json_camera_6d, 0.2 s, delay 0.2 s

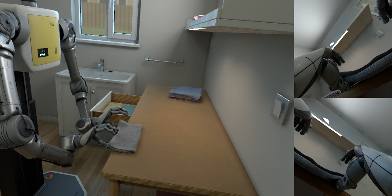R -165 195 962, 95 32 2, 31 -89 -33, 68, tips 12 8 134, 25 93 135, 7 93 135, -12 93 132. L -137 130 1155, 93 28 25, -35 90 27, 69, tips 12 -8 134, 25 -93 135, 6 -93 135, -12 -94 131. Base. Camera 1363, 8 -94 -33
{"right": {"position": [-0.165, 0.195, 0.962], "rotation": [0.095, -0.321, 0.942, 0.310, -0.890, -0.334], "gripper": 0.068, "thumb": [0.012, 0.008, 0.134], "index": [0.025, 0.093, 0.135], "middle": [0.007, 0.093, 0.135], "ring": [-0.012, 0.093, 0.132]}, "left": {"position": [-0.137, 0.130, 1.155], "rotation": [0.145, 0.336, -0.931, -0.348, 0.898, 0.270], "gripper": 0.069, "thumb": [0.012, -0.008, 0.134], "index": [0.025, -0.093, 0.135], "middle": [0.006, -0.093, 0.135], "ring": [-0.012, -0.094, 0.131]}, "base": [0.000, 0.000, 0.000]}

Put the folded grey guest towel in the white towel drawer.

{"right": {"position": [-0.166, 0.197, 0.963], "rotation": [0.095, -0.321, 0.942, 0.308, -0.891, -0.334], "gripper": 0.058, "thumb": [0.013, 0.014, 0.134], "index": [0.025, 0.087, 0.135], "middle": [0.007, 0.088, 0.135], "ring": [-0.012, 0.088, 0.132]}, "left": {"position": [-0.137, 0.132, 1.156], "rotation": [0.145, 0.336, -0.931, -0.347, 0.898, 0.270], "gripper": 0.059, "thumb": [0.013, -0.013, 0.134], "index": [0.025, -0.088, 0.135], "middle": [0.006, -0.088, 0.135], "ring": [-0.012, -0.089, 0.131]}, "base": [0.000, 0.000, 0.000]}
